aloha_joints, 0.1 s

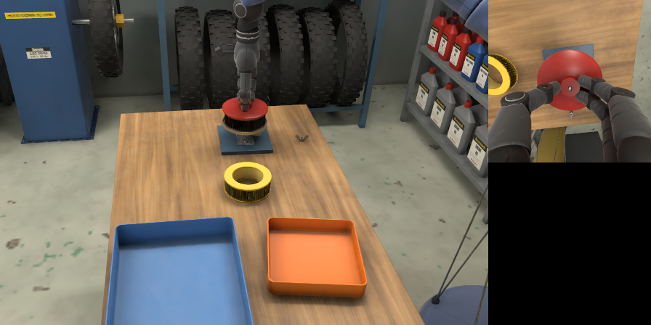R joints 129 48 -132 96 -77 23 -121, 780 -450 139, 0 0 -100, -30 -95 0, 29, tips 0 -28 176, 15 24 178, -15 23 178. Torso joints 538. Camera 1122 793 805, -22 -80 -56, -97 25 3
[2.249, 0.846, -2.298, 1.682, -1.337, 0.401, -2.114, 0.19, 0.000, -0.028, 0.176, 0.015, 0.024, 0.178, -0.015, 0.023, 0.178, 0.538]

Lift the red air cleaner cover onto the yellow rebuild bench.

[2.266, 0.841, -2.291, 1.675, -1.358, 0.417, -2.123, 0.09, 0.000, -0.018, 0.173, 0.015, 0.016, 0.176, -0.015, 0.015, 0.176, 0.538]
